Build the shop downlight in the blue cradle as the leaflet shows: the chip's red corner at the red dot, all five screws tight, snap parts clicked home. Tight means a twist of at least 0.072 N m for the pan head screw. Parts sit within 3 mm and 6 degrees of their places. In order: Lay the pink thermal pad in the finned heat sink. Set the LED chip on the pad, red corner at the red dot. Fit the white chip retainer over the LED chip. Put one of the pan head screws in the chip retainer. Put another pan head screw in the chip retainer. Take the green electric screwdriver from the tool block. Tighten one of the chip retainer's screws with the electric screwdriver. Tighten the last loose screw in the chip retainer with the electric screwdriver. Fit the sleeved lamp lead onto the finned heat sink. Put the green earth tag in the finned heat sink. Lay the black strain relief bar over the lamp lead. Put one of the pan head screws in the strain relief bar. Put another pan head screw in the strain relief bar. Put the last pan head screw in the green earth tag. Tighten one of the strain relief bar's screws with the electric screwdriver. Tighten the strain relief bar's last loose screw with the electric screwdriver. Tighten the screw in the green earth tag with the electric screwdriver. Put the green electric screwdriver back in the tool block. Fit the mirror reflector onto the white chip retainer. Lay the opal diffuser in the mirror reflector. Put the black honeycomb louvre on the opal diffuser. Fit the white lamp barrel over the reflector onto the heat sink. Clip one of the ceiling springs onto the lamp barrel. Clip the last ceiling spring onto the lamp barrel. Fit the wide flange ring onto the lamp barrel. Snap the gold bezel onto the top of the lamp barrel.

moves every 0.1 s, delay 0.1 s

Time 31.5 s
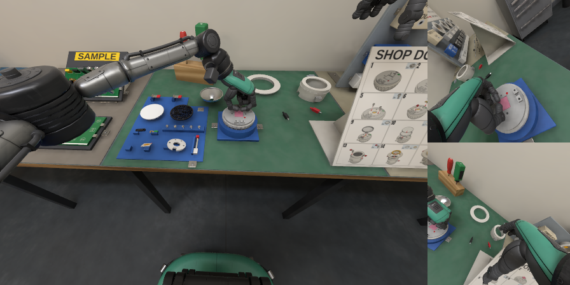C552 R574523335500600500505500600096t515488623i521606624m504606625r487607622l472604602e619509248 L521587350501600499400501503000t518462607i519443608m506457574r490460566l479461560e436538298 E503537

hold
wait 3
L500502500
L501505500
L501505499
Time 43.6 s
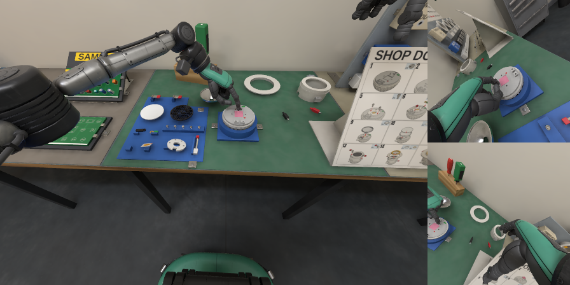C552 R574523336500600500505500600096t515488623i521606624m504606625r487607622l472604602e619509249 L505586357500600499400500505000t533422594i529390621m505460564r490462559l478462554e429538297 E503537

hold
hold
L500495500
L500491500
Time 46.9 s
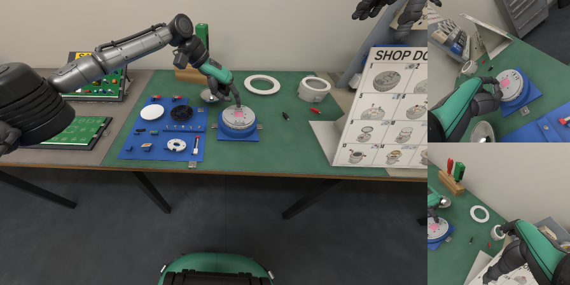C552 R574523336500600500505500600096t515488623i521606624m504606625r487607622l472604602e619509249 L505582356500600499400500505000t533422594i529390621m505460564r490462559l478462554e428536297 E503537

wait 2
L500495500
L500491500e500492500
L500491500
hold
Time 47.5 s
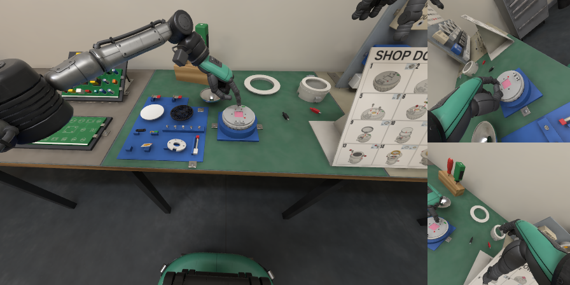C552 R574523336500600500505500600096t515488623i521606624m504606625r487607622l472604602e619509248 L505580357500600499400500505000t533422594i529390621m505460564r490462559l478462554e428535297 E503537

hold
hold
Lt499502502i499500500
Lt499514514i496501501m501499501r500500501
Lt494544530i493502502m501498505r500500502l501500501
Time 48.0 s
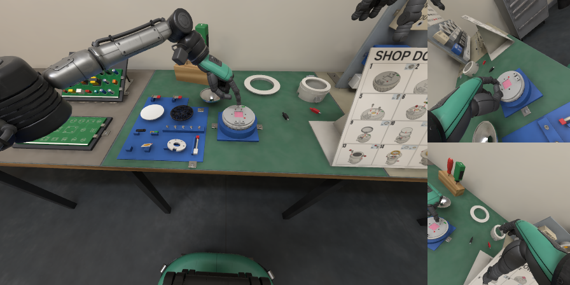C552 R574523336500600500505500600096t515488623i521606624m504606625r487607622l472604602e619509249 L505579357500600499400500505000t532426598i527390622m505460564r490462559l478462554e428534297 E503537

Lt490566529i492505503m501498507r500500503l501499503
Lt487572514i493505502r500498506
Lt488544502i493503501m500498505l500499504
Lt492521497m500498504
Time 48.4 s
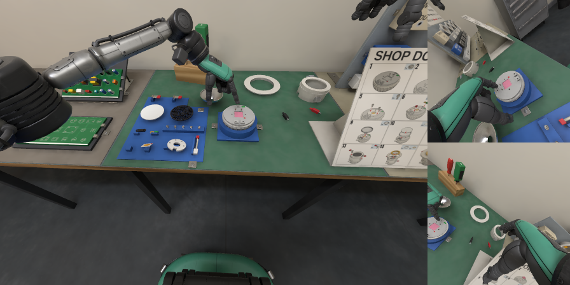C552 R574523336500600500505500600096t515488623i521606624m504606625r487607622l472604602e619509249 L505579357500600499400500505054t521495627i519395624m506458571r490461564l479462557e428534297 E503537

Lt496511497l501500502
Lr500499501
Li500498499
hold
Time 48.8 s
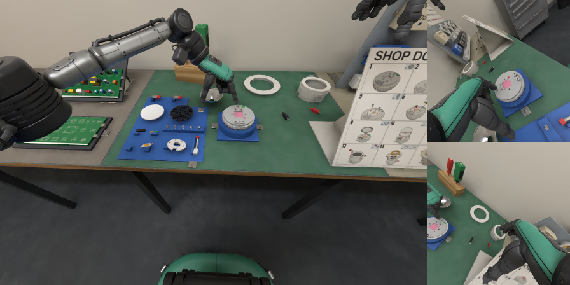C552 R574523336500600500505500600096t515488623i521606624m504606625r487607622l472604602e619509249 L505579357500600499400500505069t516511623i515397625m506456575r490460566l479461559e428534297 E503537

L499494499500499500500t499494501i500505501
L498483499500498500500t500489501i500510500
L495479498500493500500t500487501i500509500
L492485495500487500500t500489498i500506498
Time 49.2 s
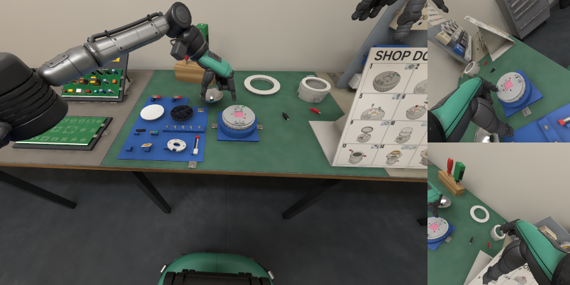C552 R574523336500600500505500600096t515488623i521606624m504606625r487607622l472604602e619509248 L504574356500600499400500501054t516501624i515408626m506456575r490460566l479461559e426532296 E503537

L488495493500482500500t500490492i500507490
L487498493500480500500t500488484i500512482
L487499493500480500500t501490485i501511484
L487499493500480500500t500490490i501509492e475490488
